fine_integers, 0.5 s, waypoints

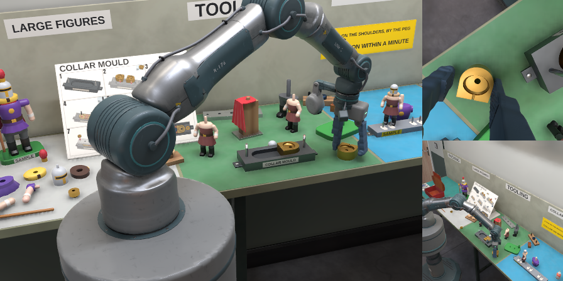R 228 -667 29, 7 4 -100, 88 48 8, 63. Base. Camera -739 190 691, 81 -37 -45, -44 -90 -5
22798,-66662,2904,15840,26615,1103,6307,0,0,0

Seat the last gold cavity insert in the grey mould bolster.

22743,-66678,2802,15836,26603,1144,2307,1,1,0
